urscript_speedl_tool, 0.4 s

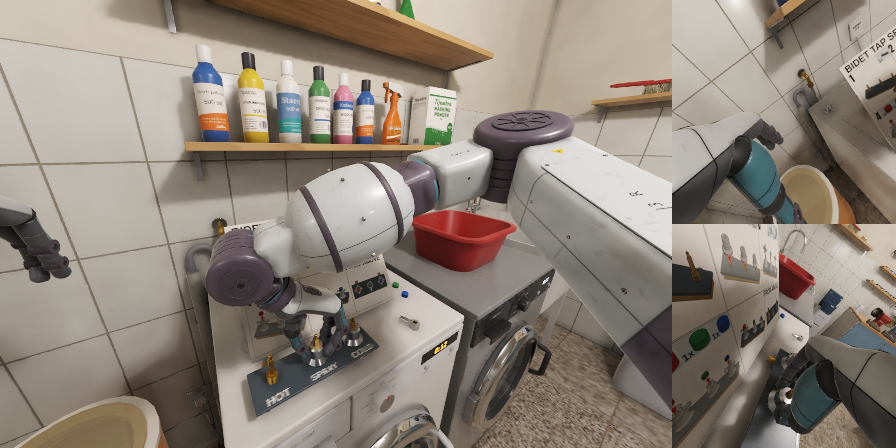R -40 375 352, 0 100 0, 87 0 48, 22, tips 18 34 153, 31 75 155, 6 78 155. L -400 172 236, 0 100 0, 42 0 -91, 119, tips 22 14 152, 30 -130 154, 6 -130 154. Base. Head -25 18. Camera 433, 0 32 95, 100 0 0

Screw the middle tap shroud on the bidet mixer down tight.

speedl(in_tool([0.001, 0.001, 0.000, 0.00, 0.01, 0.06]), a=5) # right
rq_move(240) # right
set_thumb([-0.003, -0.016, 0.007]) # right
set_index([0.000, 0.007, 0.004]) # right
set_middle([0.000, 0.006, 0.002]) # right
speedl(in_tool([0.000, 0.000, 0.000, 0.00, 0.00, 0.00]), a=5) # left
rq_move(0) # left
set_thumb([0.000, 0.000, 0.000]) # left
set_index([0.000, 0.000, 0.000]) # left
set_middle([0.000, 0.000, 0.000]) # left
set_base([0.000, 0.000, 0.000])
set_head([0.00, 0.00])
